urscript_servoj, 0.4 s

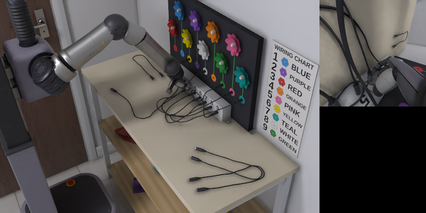R joints 122 3 -6 85 -105 25 -1, 615 -170 31, 62 -29 -73, -1 93 -37, 2, tips 17 27 91, 16 47 92, 6 37 53, -8 36 47. Torso joints 724. Base. Camera -122 -1325 1013, 36 70 -62, 87 -50 -6
servoj([2.1245, 0.0500, -0.0965, 1.4818, -1.8289, 0.4445, -0.0232])
rq_move(248)
set_thumb([0.017, 0.027, 0.091])
set_index([0.016, 0.047, 0.092])
set_middle([0.006, 0.037, 0.053])
set_ring([-0.008, 0.036, 0.047])
set_torso([0.724])
set_base([0.000, 0.000, 0.0000])

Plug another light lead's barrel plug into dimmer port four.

servoj([2.1027, 0.0370, -0.1198, 1.4328, -1.8484, 0.4688, 0.0208])
rq_move(255)
set_thumb([0.018, 0.048, 0.078])
set_index([0.020, 0.028, 0.078])
set_middle([0.006, 0.037, 0.054])
